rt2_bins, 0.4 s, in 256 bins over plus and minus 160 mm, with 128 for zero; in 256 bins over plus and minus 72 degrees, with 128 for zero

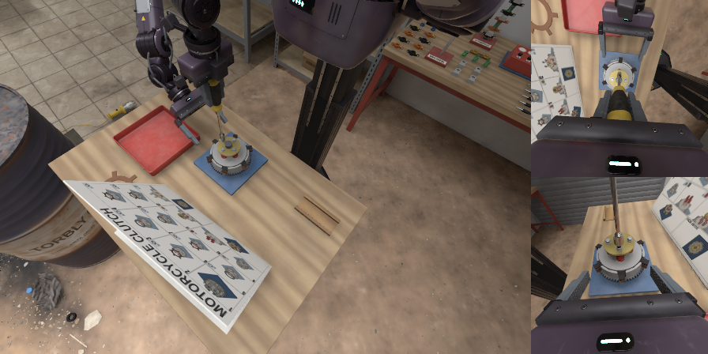R 337 -178 936, 0 84 -54, 100 -1 0, 110. L 341 -117 1116, 0 1 -100, -100 -1 0, 29. Base. Camera 611 255 1539, -38 -28 -88, -65 76 4

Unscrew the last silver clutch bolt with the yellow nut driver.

0 128 128 130 128 127 128 51 130 170 148 128 128 133 254 128 128 128
